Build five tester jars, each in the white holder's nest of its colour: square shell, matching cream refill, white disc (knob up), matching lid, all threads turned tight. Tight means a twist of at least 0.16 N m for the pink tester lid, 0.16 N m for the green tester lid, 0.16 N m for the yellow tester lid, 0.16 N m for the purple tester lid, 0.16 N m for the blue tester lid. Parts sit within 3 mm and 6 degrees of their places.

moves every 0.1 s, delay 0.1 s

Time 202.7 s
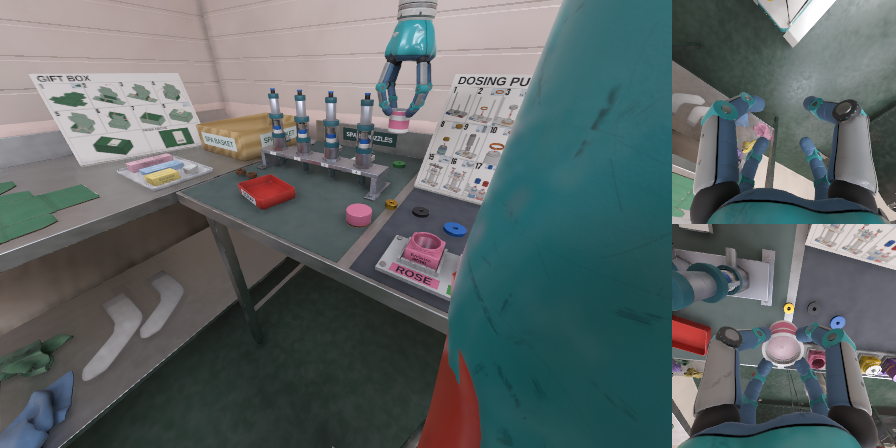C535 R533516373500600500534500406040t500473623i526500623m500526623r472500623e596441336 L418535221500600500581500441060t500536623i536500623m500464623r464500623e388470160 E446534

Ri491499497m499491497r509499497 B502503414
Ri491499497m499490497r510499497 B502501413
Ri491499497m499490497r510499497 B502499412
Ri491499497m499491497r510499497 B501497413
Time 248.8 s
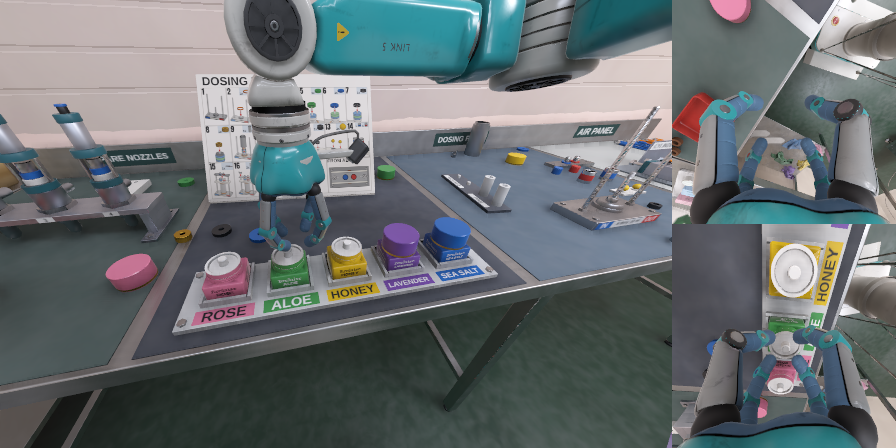C535 R491545314500600500454500411033t500477622i524500623m500523622r477500623e564490331 L414532276500600499598500519063t500538623i538500623m500462623r462500623e373470221 E471534

R553489518r499500500 L510506535501449500500
R554491519 L510506535501450500500
R553493520 L510506536500449500500
R552494519 L510507536500449500500
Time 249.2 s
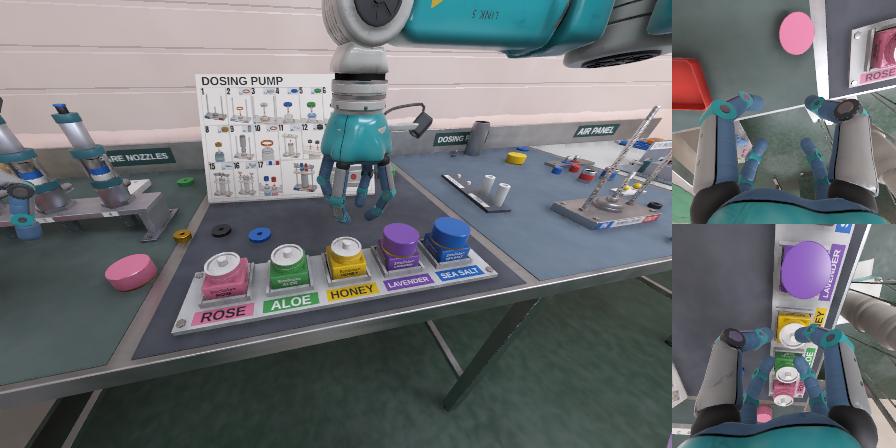C535 R513541323500600500454500411036t500475623i525500623m500525623r476500623e588484330 L418535292500600500559500581063t500538623i538500623m500462623r462500623e381474234 E471534

R548494517 L510511536501449500500
R539495513 L510515533501452500500
R522497508 L507521524500463500500
L504524515500477500500
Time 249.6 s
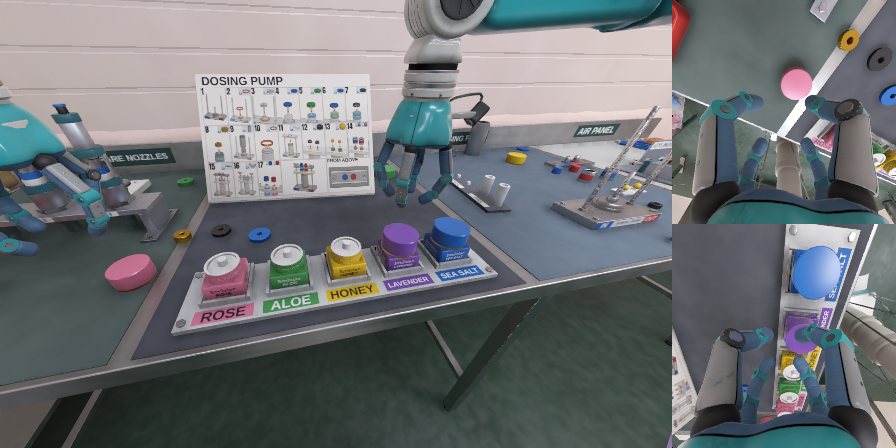C535 R531539330500600500454500411036t500475623i525500623m500525623r476500623e603479324 L421541308500600500491500600063t500538623i538500623m500462623r462500623e391479245 E471534

L502518507501490500500
L500509501501497501500
hold
L501499499
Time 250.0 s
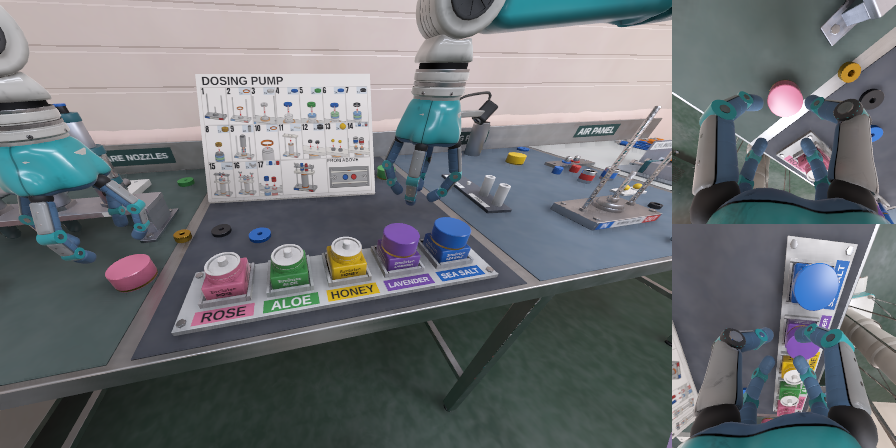C535 R532539330500600500454500411036t500475623i525500623m500525623r476500623e604479324 L422548311500600500476500597063t500538623i538500623m500462623r462500623e393482246 E471534

hold
hold
R501498499 L500509500500490500500
L500520501500480500500
L500529500500481500500
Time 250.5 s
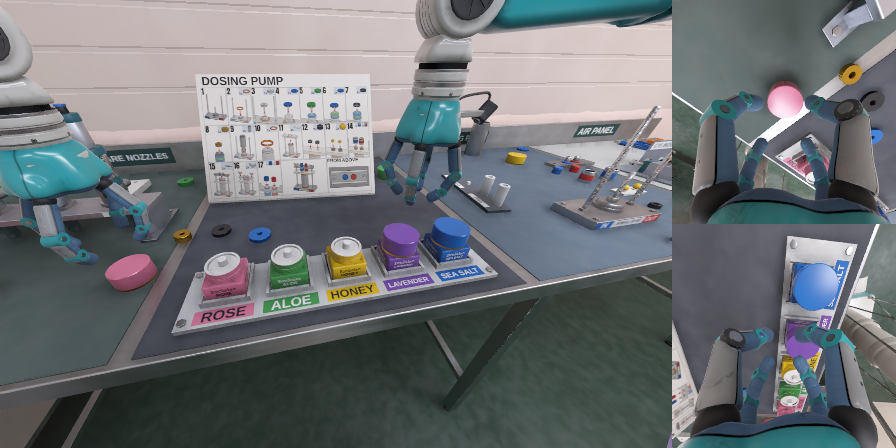C535 R532539330500600500454500411036t500475623i525500623m500525623r476500623e604478324 L422551311500600500467500594063t500538623i538500623m500462623r462500623e394485247 E471534

L500531500500488500500
L500525500500494500500
L500517500
L500507499
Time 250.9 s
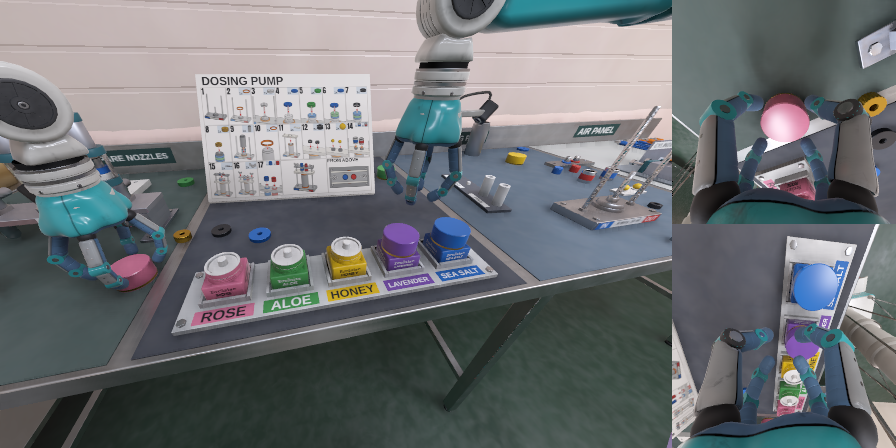C535 R532539330500600500454500411036t500475623i525500623m500525623r476500623e604478324 L422563311500600500452500588063t500538623i538500623m500462623r462500623e397491247 E471534

R500499499
hold
hold
L500499500500499500500t500496500i496500500m500504500r504500500
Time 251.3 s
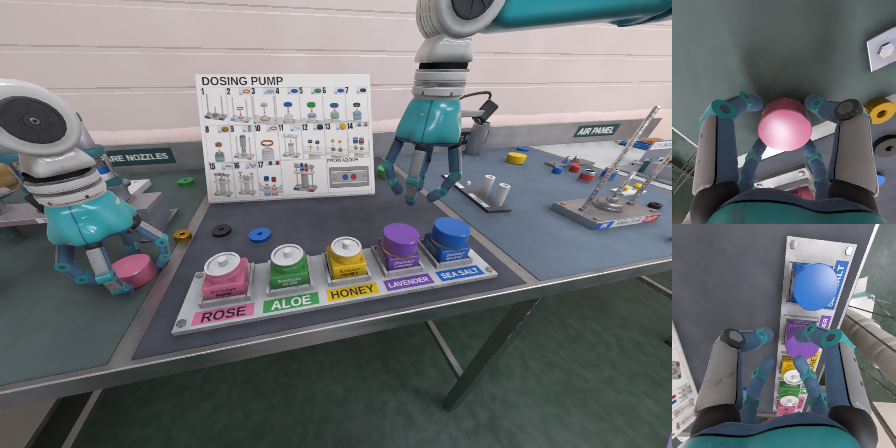C535 R532539330500600500454500411036t500475623i525500623m500525623r476500623e604478324 L422564311500600500453500588063t500538623i538500623m500462623r462500623e397491247 E471534

Lt500495500i495500500m500505500r505500500
L500499499501499500500t500495500m500505500r505500500
L500498499501499500500t500495500i495500500m500505500r505500500
L500497499500500500500t500495500i495500500m500505500r505500500
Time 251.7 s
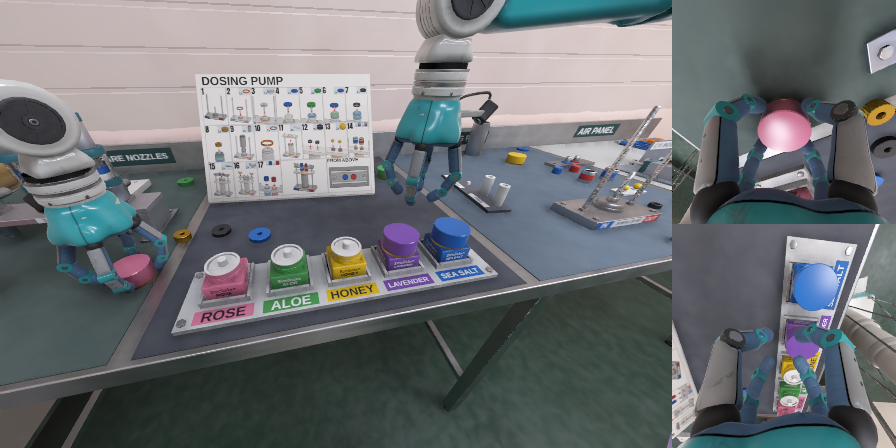C535 R532539330500600500454500411036t500475623i525500623m500525623r476500623e604478324 L422564311500600500451500587052t500533623i533500623m500467623r467500623e397491247 E471534

L500495500500501500500t500499500m500502500r505500500
L501490500500502500500t500497499i497500499m500504499r504500499
L501482499500500500500t500493498i492500498m500510497r509500497
L505470498500495500500t500490496i487500495m500515495r514500495
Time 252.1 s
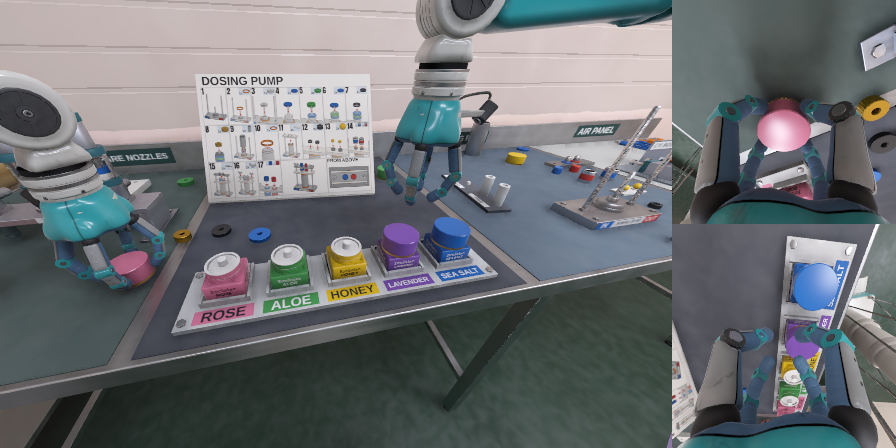C535 R532539330500600500454500411036t500475623i525500623m500525623r476500623e604478324 L422560311500600500452500588050t500531623i532500623m500468623r468500623e396489247 E471534

L512462498500488500500t500490497i486500496
L526462497500473500500
L539469495500460500500
L546474494500453500500i487500496
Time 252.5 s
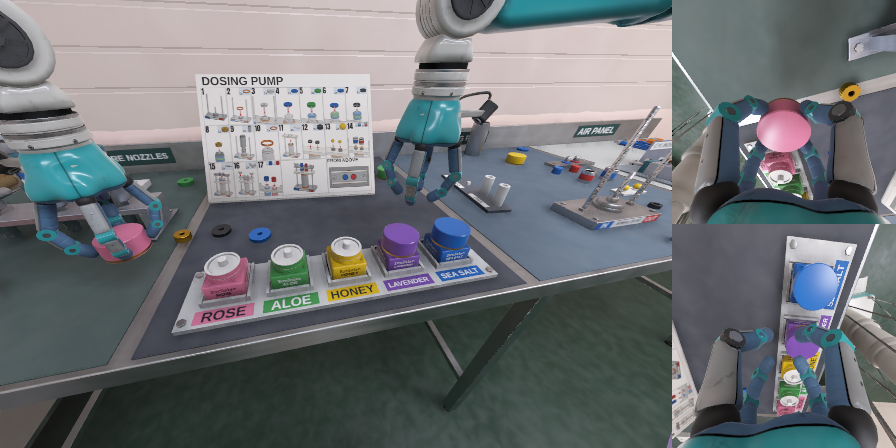C535 R532539330500600500454500411036t500475623i525500623m500525623r476500623e604478324 L432546310500600500424500565049t500531623i531500623m500469623r469500623e396483249 E471534

L546478494500452500500
L546482494500451500500
L545486495500452500500
L541495495500456499500
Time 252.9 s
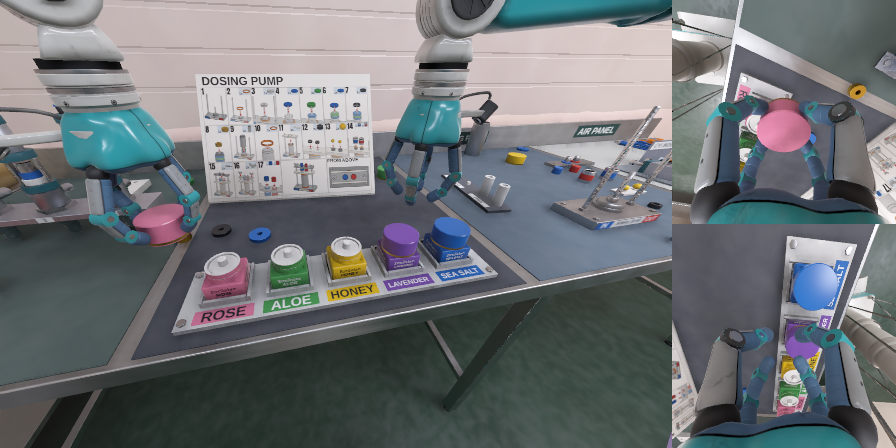C535 R532539330500600500454500411036t500475623i525500623m500525623r476500623e603478324 L452538308499600500400499499049t500531623i531500623m500469623r469500623e404481255 E471534

L534504495500463499500
L521513497500477500500
L508517499500491500500
L501513499
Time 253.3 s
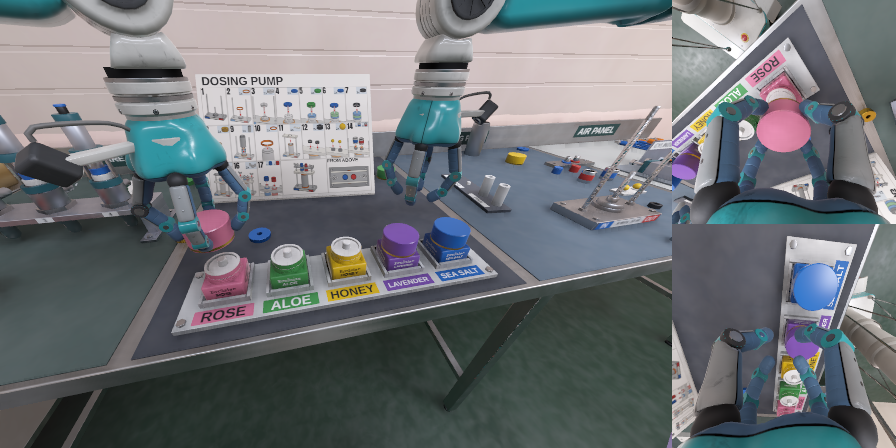C535 R532539330500600500454500411036t500475623i525500623m500525623r476500623e603478324 L461543307500600500407500464049t500531623i531500623m500469623r469500623e410485257 E471534

L499505499
L500500499500500500500
L500499499
hold
hold
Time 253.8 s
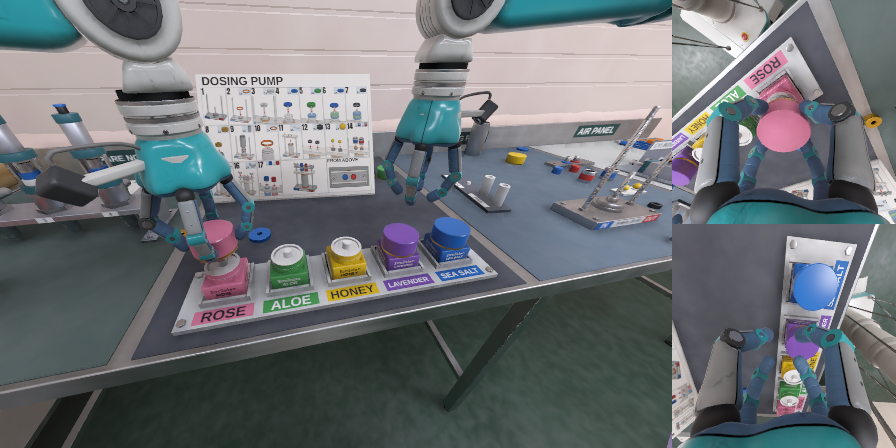C535 R532539330500600500454500411036t500475623i525500623m500525623r476500623e603478324 L461545307500600500407500464049t500531623i531500623m500469623r469500623e410486257 E471534

L501502498
L502505497
L502506497
L501507498
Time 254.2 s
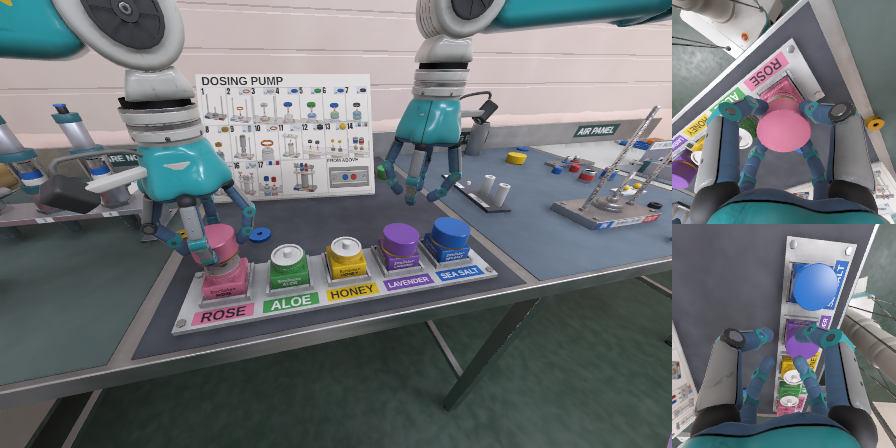C535 R532539330500600500454500411036t500475623i525500623m500525623r476500623e604478324 L461547306500600500407500464049t500531623i531500623m500469623r469500623e410487257 E471534

L500507499
L500507499
L500508499
L501509499
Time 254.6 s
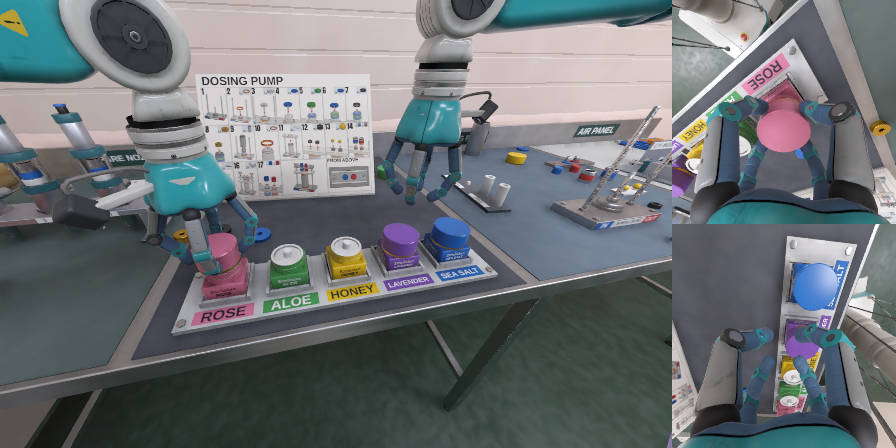C535 R532539330500600500454500411036t500475623i525500623m500525623r476500623e604478324 L461551306500600500407500464049t500531623i531500623m500469623r469500623e410489256 E471534

L501508500
L500506499
L500503499
hold
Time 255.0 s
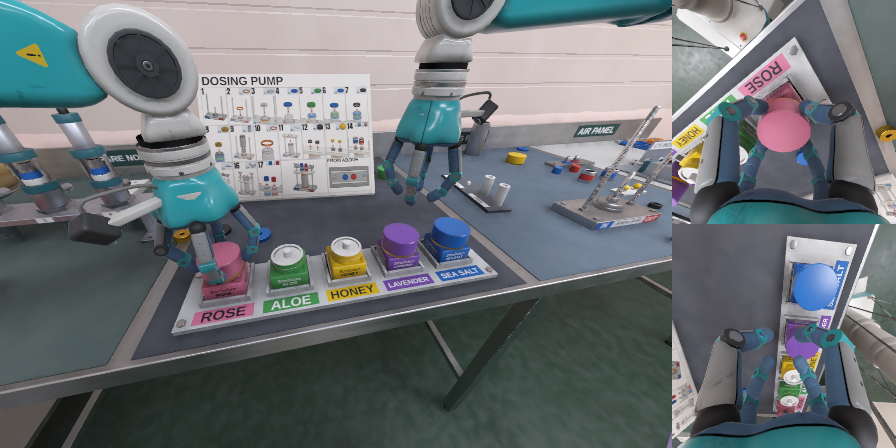C535 R532539330500600500454500411036t500475623i525500623m500525623r476500623e604478324 L461554306500600500407500464049t500531623i531500623m500469623r469500623e411491256 E471534

hold
L500499500500515500500
L500499500500532500500
L500499499500545500500
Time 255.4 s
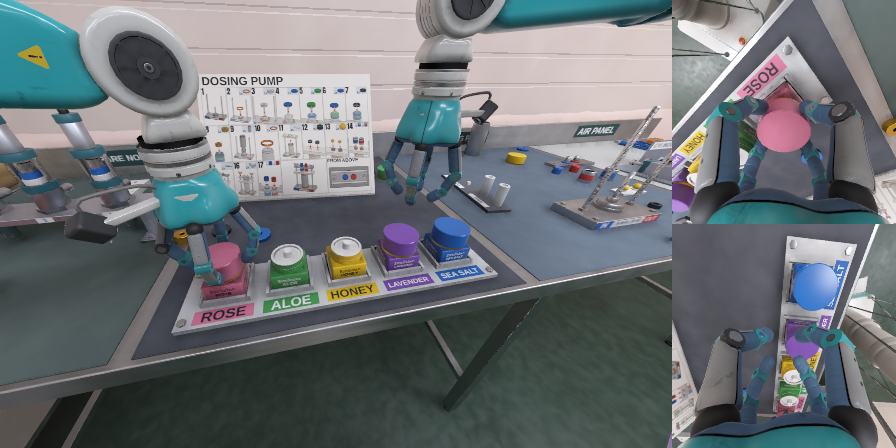C535 R532539330500600500454500411036t500475623i525500623m500525623r476500623e604478324 L461554306500600500401500486049t500531623i531500623m500469623r469500623e411490256 E471534

L501499499500552500500
L501499500501556500500
L501499500500557500500
L501499500500557500500
